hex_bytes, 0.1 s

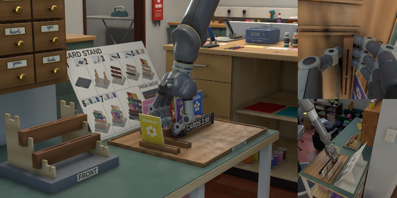R 65 402 1397, -18 98 5, -78 -18 60, 15, tips 0 -20 175, 30 19 177, 0 18 178, -30 18 178. Base. Camera 448, 0 22 98, 100 0 0

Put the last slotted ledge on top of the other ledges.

80380D7BC800800800FF38008108028008008008007EA802800800800800800800
